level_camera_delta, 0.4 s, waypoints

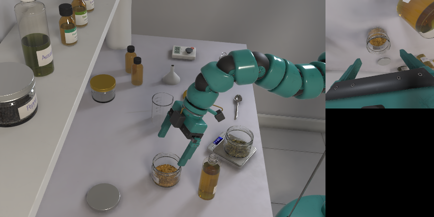R 68 783 767, -37 91 -19, 44 0 -90, 110. Camera 1665, 3 64 77, 100 -5 0

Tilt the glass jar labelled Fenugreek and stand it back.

R486594491501500497500
